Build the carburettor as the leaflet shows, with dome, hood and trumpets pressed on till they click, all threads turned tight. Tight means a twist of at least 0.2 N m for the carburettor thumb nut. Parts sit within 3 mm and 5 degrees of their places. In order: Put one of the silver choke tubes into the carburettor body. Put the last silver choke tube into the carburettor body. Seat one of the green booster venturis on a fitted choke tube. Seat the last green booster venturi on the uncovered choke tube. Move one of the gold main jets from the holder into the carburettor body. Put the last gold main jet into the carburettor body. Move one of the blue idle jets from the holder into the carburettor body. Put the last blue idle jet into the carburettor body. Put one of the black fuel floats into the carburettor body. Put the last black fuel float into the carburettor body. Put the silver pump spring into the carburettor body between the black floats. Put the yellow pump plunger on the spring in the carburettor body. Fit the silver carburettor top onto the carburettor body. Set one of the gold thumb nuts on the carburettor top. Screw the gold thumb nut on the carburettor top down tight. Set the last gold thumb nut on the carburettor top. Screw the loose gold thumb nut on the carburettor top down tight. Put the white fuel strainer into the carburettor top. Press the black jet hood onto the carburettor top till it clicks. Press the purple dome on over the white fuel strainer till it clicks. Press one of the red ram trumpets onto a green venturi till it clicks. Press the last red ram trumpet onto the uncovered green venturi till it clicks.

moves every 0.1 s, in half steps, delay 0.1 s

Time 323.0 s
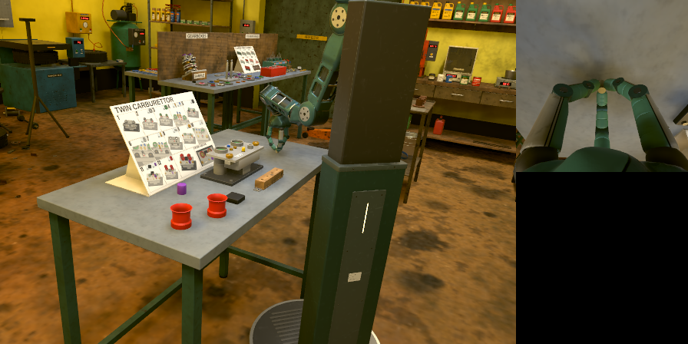C521 R529629676501600500423501436008t500488652i510506653m489506652e555578612

R476454449500470500500
R468458435498464499500
R465460432498462499500
R465460434499462502500
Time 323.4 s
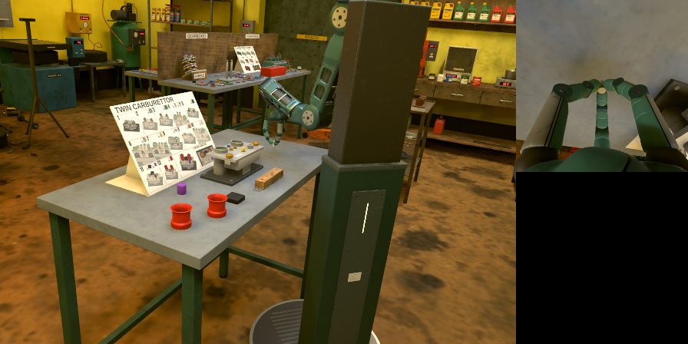C521 R524620665501600500437501422008t500488652i510506653m489506652e556579606

R466460435499462502500
R466462435498462499500
R466462435498462499500
R466462435497462501500
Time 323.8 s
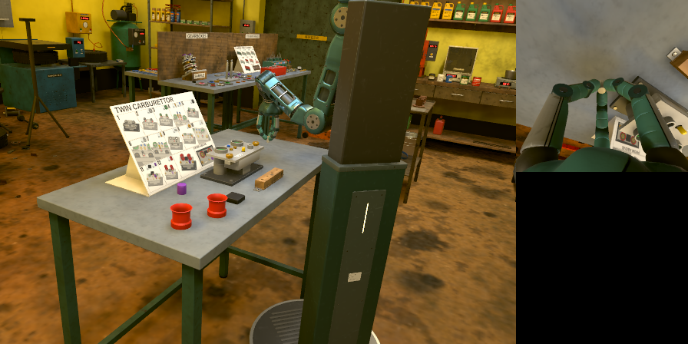C521 R516611650501600500465501407007t500488652i510506653m489506652e558581599

R466460435497462501500
R466460435500462500500
R467464433500462500500
R467474433497462501500
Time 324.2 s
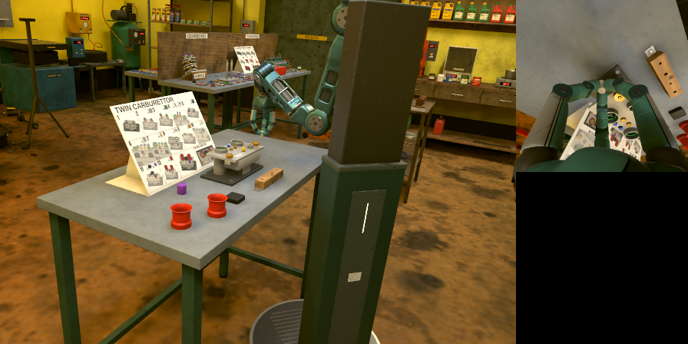C521 R510604638501600501488501401007t500488652i510506653m489506652e558581596

R466482435497462501500
R466490435498462499500
R468498437498464499500
R472510447497472501500
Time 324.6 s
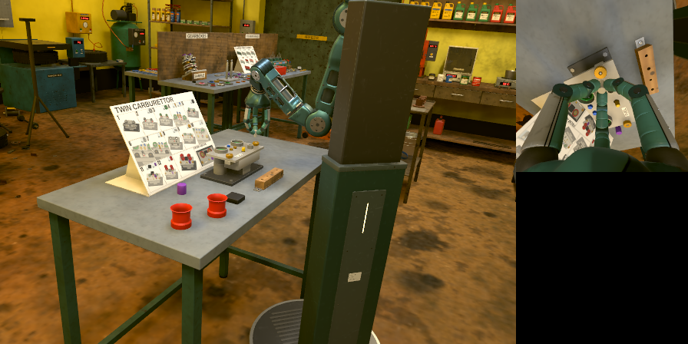C521 R502600622501600500519500402007t500488652i510506653m489506652e557581593

R481518463499480502500
R492514482500488500500
hold
R500500500
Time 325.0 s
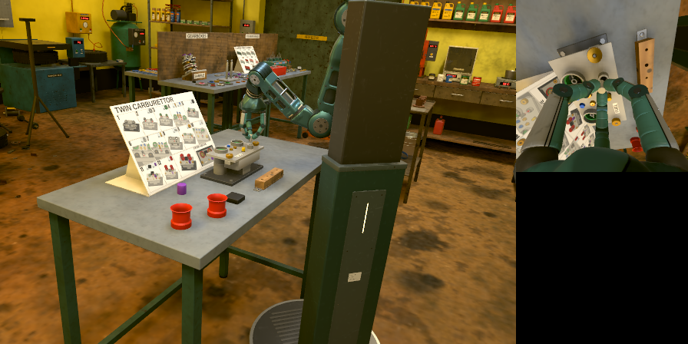C521 R499603617501600500529500404007t500488652i510506653m489506652e559581592

hold
hold
hold
R503502499
R503504497
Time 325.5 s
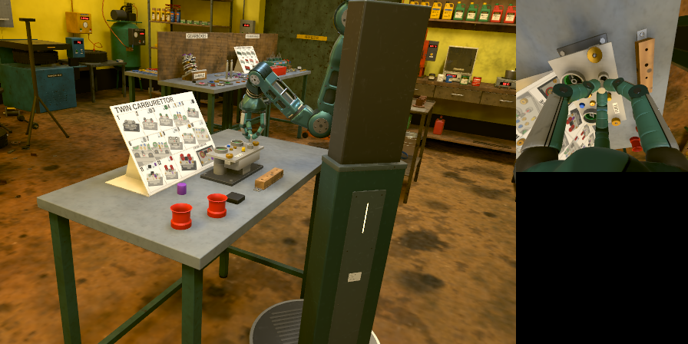C521 R499603617501600500529500404007t500488652i510506653m489506652e559581592

R503506497
R503510497
R501514498
R500516500
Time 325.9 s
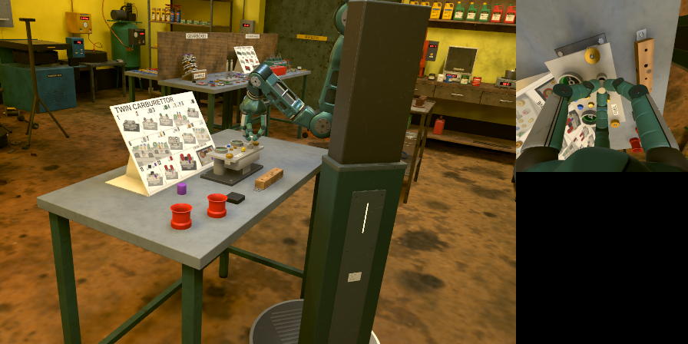C521 R500605616501600500529500404007t500488652i510506653m489506652e560581591

R500518500
R500516500
R500510500
hold
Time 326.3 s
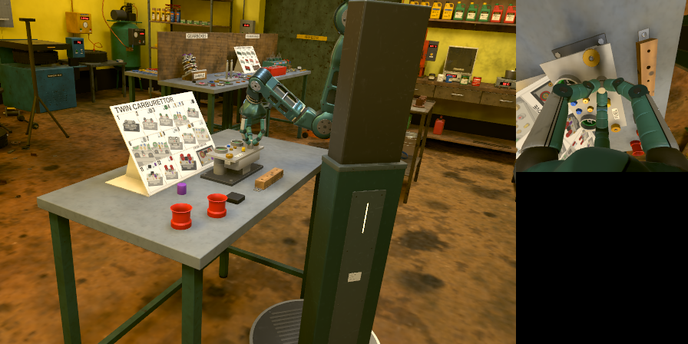C521 R500608616501600500529500404007t500488652i510506653m489506652e562582591

hold
R500500500
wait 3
Rm511493494
R499500497
hold
R500500500
hold
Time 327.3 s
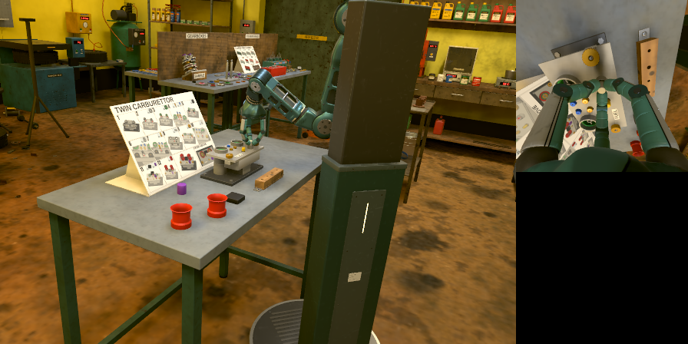C521 R500608616501600500529500404008t500488652i510506653m489506652e562582591

Rt500504498i494497497m505497497
R500498500t500500499i499500500m501500500
Rt500499500i501500500m499500500
Rt500498500i501501500m499501500
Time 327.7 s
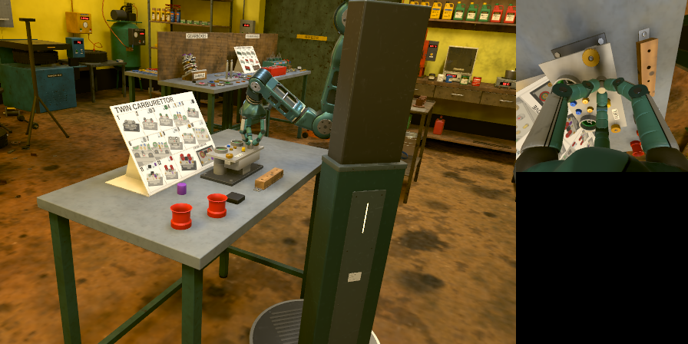C521 R500608616501600500529500404010t500486652i511506653m488507653e562582591

Rt500498500i502501499m498501499
Rt500497500i502501500m498501500
Rt500492500i508505500m493504500
Rt500487500i512507500m489506500
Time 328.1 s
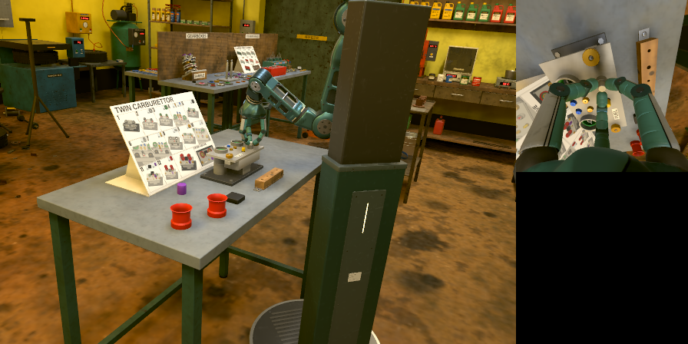C521 R500608616501600500529500404018t500482652i514508653m485509652e562582591

Rt500483501i515509500m485508500
Rt500482500i516509500m484509500
Rt500482500i516509500m484509500
Rt500485500i515509500m485508500
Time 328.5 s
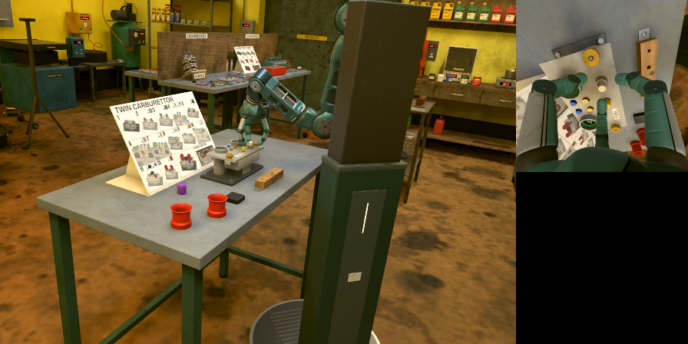C521 R500608616501600500529500404055t500463652i530517653m470517652e562582591

hold
hold
hold
hold
R500492494500498500500
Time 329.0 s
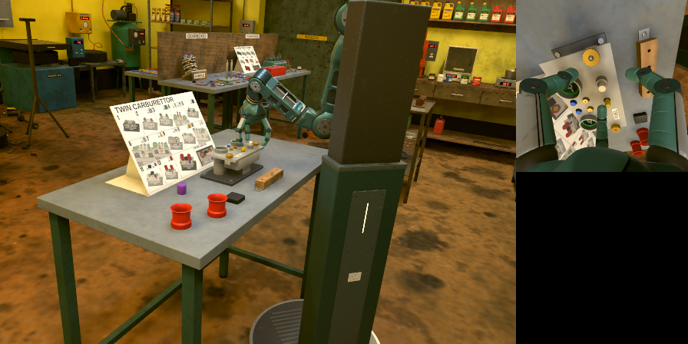C521 R500608616501600500529500404081t500451653i542524653m458524652e562582591

R499478485500496500500
R493472461500488500500
R487484429500476500500
R484494403500466500500
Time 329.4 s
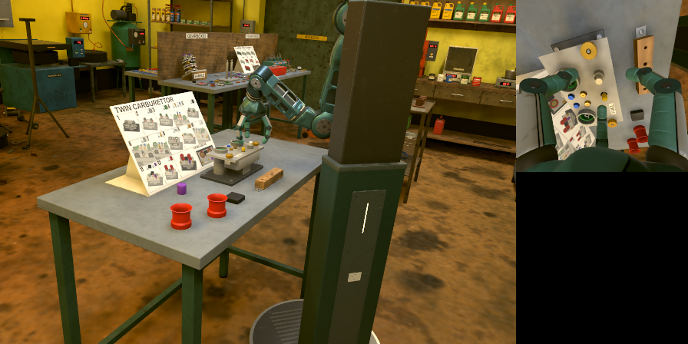C521 R499605613501600500532500405081t500451653i543525653m458524652e561582591

R485500390498462499500
R484502386497460501500
R484504386497460501500
R484510388498460499500
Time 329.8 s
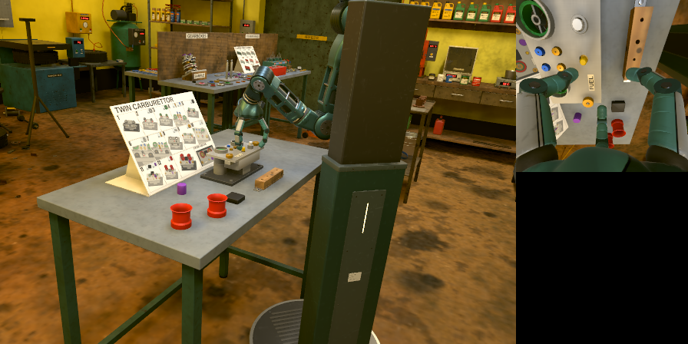C521 R496604591501600501556500417081t500451653i543525653m458524652e560581587

R482520391498462499500
R484540398498466499500
R486564410497470501500
R490578417497472501500
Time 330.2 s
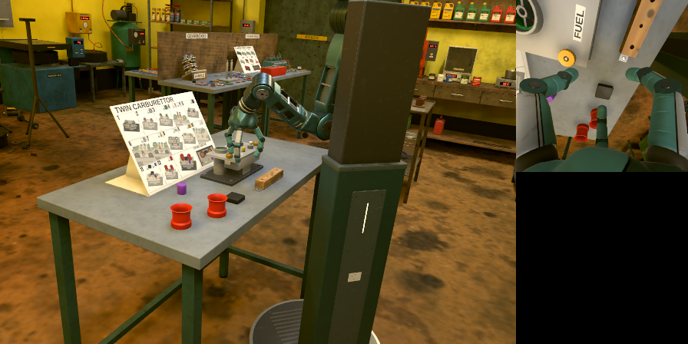C521 R492610566501600501578500437081t500451653i543525653m458524652e558581582

R490580424497472501500
R490568435497476501500
R493552450497482501500
R495532468497490501500
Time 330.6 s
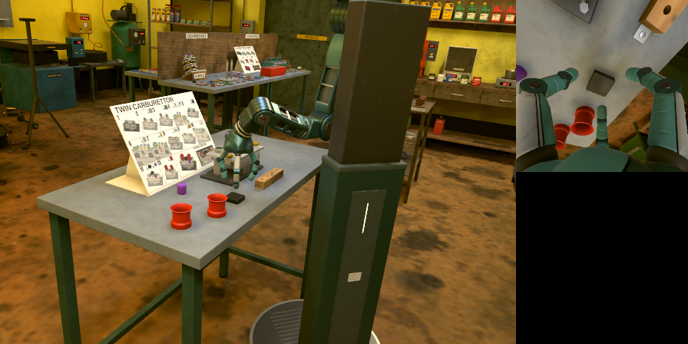C521 R491624552501600501587500451081t500451653i543525653m458524652e558581581

R498516487
hold
hold
R499498502500500500500
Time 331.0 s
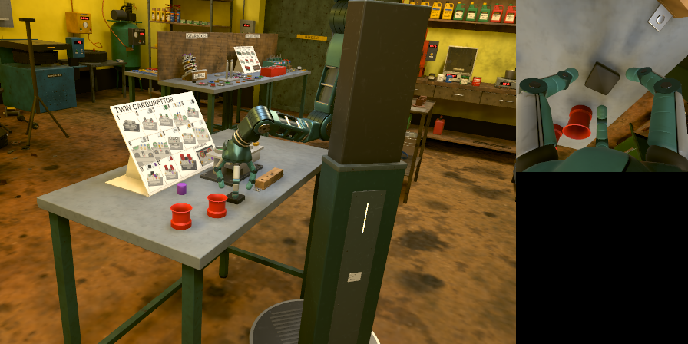C521 R490628548500600500589500455081t500451653i543525653m458524652e558581580

hold
hold
R500500500500514500500
R500500500500530500500
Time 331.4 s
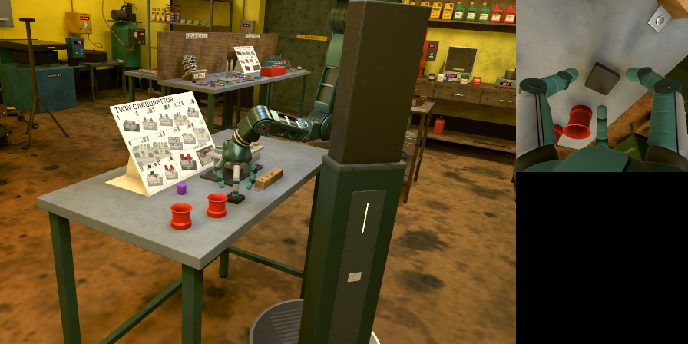C521 R490628548500600500589500455081t500451653i543525653m458524652e558581580

R501500498500536500500
R499500497500536500500
R499500497500536500500
R498500499500538500500
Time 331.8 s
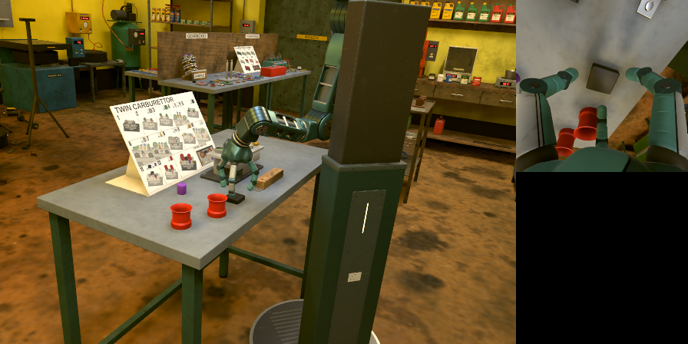C521 R490628548500600500577500436081t500451653i543525653m458524652e555580577

R500500500501536498500
R500500500501532498500
R500500500502520501500
hold
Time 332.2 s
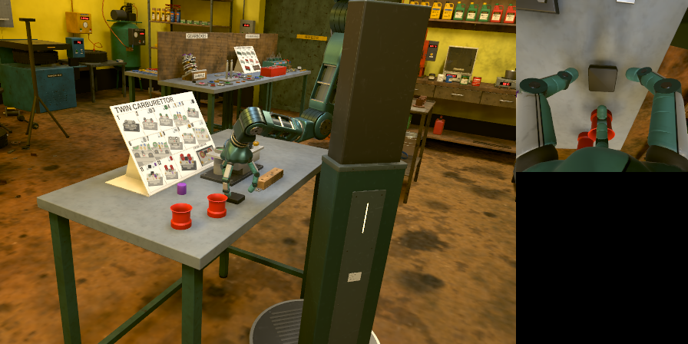C521 R490628548500600500558499418081t500451653i543525653m458524652e551578574

hold
R502512501t500503500i498499500m502499500
R503526503498500499500t500505500i496497500m504498500
R503532503t500505500
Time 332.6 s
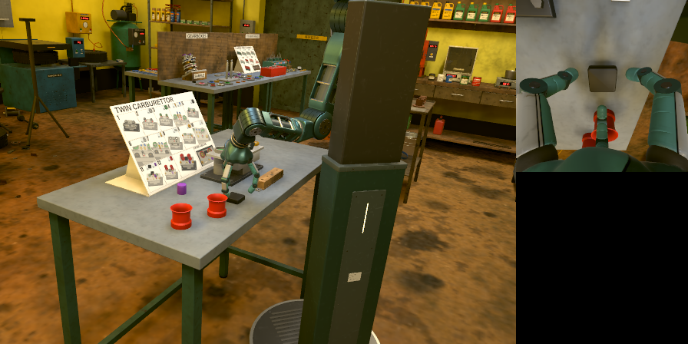C521 R490629548500600500555500417081t500452653i542524653m458524652e551578574

R501528503t500505500i496497500m504498500
R502516501t500505500i495497500m504498500
R500506500t500505500i495497500m504498500
Rt500505500i495497500m504497500
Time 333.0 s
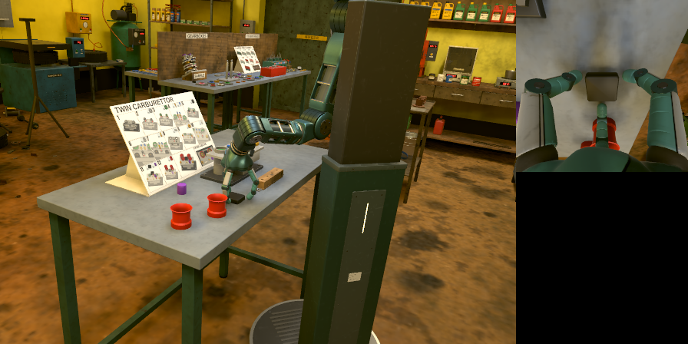C521 R490635548500600500555500416069t500458653i537521653m463522652e552579575

R500500500t500505500i495497500m504497500
Rt500506500i495497500m504497500
Rt500501500i499500500m504497500
R499496502m504497500
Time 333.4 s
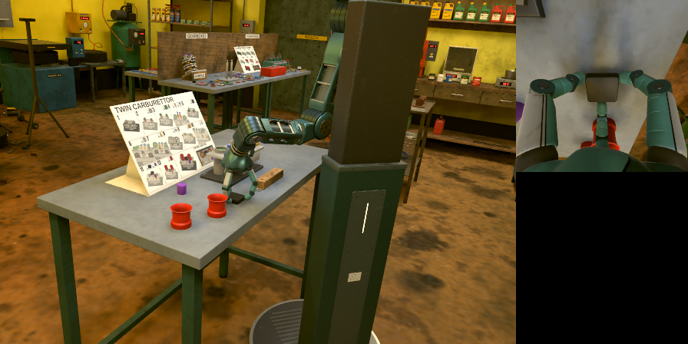C521 R490635548500600500555500416058t500463653i533519653m468518653e552579575

R498480506m504497500
R495458515m505497500
R486436538500504500500t500505499i494496498m504498499
R481422559t500511497i487492496m509495496
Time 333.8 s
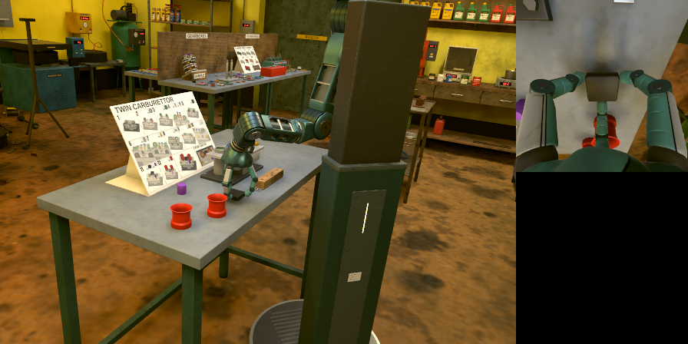C521 R489630550500600499555500416056t500463653i534519653m471517653e552579575

R478416571501504498500t500515495i481489493m515492493
R481416576t500515495
R481422580502504501500
R483432587502506501500i482489494
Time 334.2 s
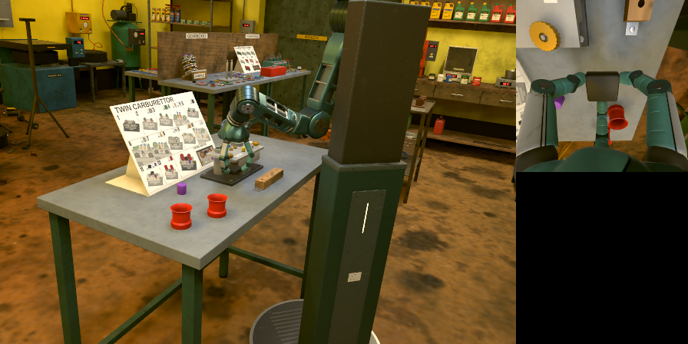C521 R485613563501600499553499415052t500465652i532518652m474515651e549578578

R487456600500514500500
R492480610500524500500i482489494
R498494616503532499500
R502496616503536499500
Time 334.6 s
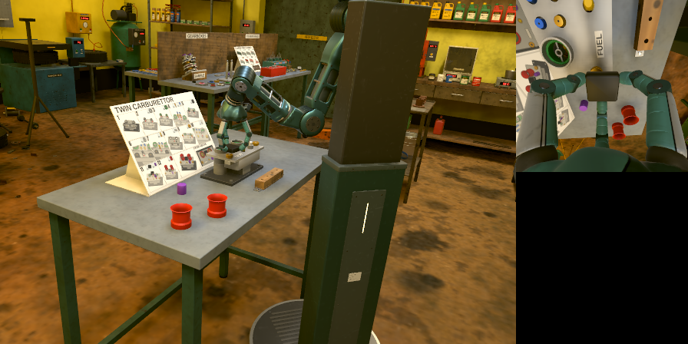C521 R483603587500600499541499409052t500465652i532518652m474515651e546578585

R511496615502536501500
R518496613502536501500i483488494
R525496611502536501500i483488494
R530496611502536501500i483488494
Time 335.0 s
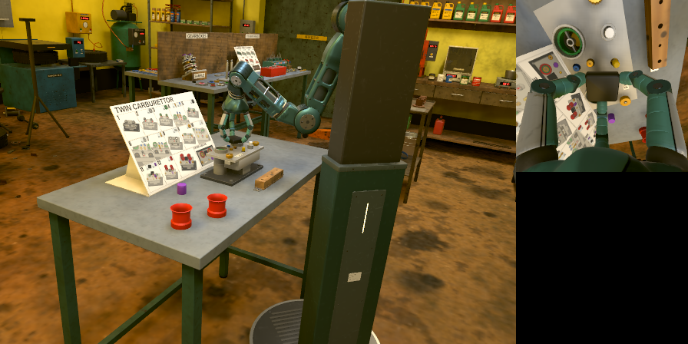C521 R486603611500600499516499401052t500465652i532518652m474515651e545578592

R536496605503536499500i483488494m513493496
R538496595503536499500i483488494
R531496573503534499500i483488494
R522498551500528500500i483488494m513493495
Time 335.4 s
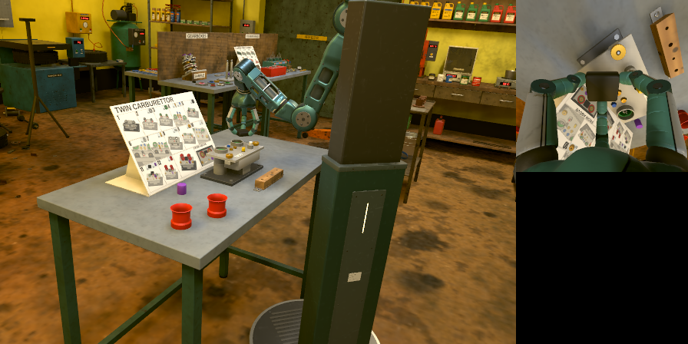C521 R492602630500600499493499400052t500465652i532518652m473515652e545578597

R512500526500516500500i483488494
Ri483488494
R501498498503500499500i483487494
R501498498i483487494
